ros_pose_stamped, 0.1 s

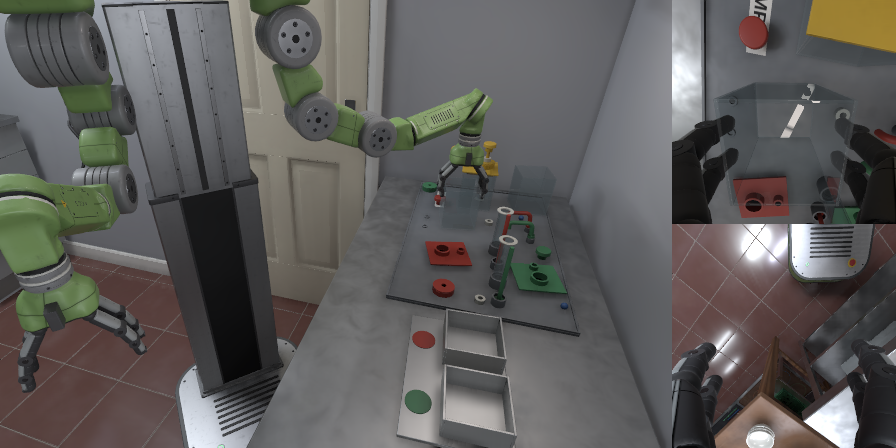R 373 -266 972, 0 0 -100, 0 100 0, 126, tips 18 -74 147, 18 74 147, -18 74 147, -18 -74 147. L 116 703 916, 0 0 -100, 58 82 0, 95, tips 18 56 147, 18 -55 147, -18 -54 147, -18 56 146. Base. Camera 917 -104 1454, -77 37 -52, 44 90 -1
right_pose: {position: {x: 0.3732, y: -0.2657, z: 0.9722}, orientation: {x: 0.000, y: -1.000, z: 0.000, w: 0.001}}
right_gripper: {position: 0.1261}
right_thumb: {thumb_x: 0.0184, thumb_y: -0.0738, thumb_z: 0.1467}
right_index: {index_x: 0.0184, index_y: 0.0736, index_z: 0.1467}
right_middle: {middle_x: -0.0184, middle_y: 0.0736, middle_z: 0.1467}
right_ring: {ring_x: -0.0184, ring_y: -0.0736, ring_z: 0.1467}
left_pose: {position: {x: 0.1160, y: 0.7035, z: 0.9155}, orientation: {x: -0.303, y: -0.953, z: -0.001, w: 0.001}}
left_gripper: {position: 0.0947}
left_thumb: {thumb_x: 0.0184, thumb_y: 0.0561, thumb_z: 0.1475}
left_index: {index_x: 0.0184, index_y: -0.0546, index_z: 0.1470}
left_middle: {middle_x: -0.0184, middle_y: -0.0540, middle_z: 0.1468}
left_ring: {ring_x: -0.0184, ring_y: 0.0563, ring_z: 0.1462}
base: {forward: 0.0000, left: 0.0000, turn_left: 0.000}

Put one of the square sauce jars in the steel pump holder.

right_pose: {position: {x: 0.3733, y: -0.2656, z: 0.9722}, orientation: {x: 0.000, y: -1.000, z: 0.001, w: 0.001}}
left_pose: {position: {x: 0.1161, y: 0.7039, z: 0.9187}, orientation: {x: -0.303, y: -0.953, z: -0.001, w: 0.001}}
left_gripper: {position: 0.0797}
left_thumb: {thumb_x: 0.0184, thumb_y: 0.0369, thumb_z: 0.1476}
left_index: {index_x: 0.0184, index_y: -0.0218, index_z: 0.1447}
left_middle: {middle_x: -0.0184, middle_y: -0.0213, middle_z: 0.1445}
left_ring: {ring_x: -0.0184, ring_y: 0.0191, ring_z: 0.1442}
base: {forward: 0.0000, left: 0.0001, turn_left: 0.000}
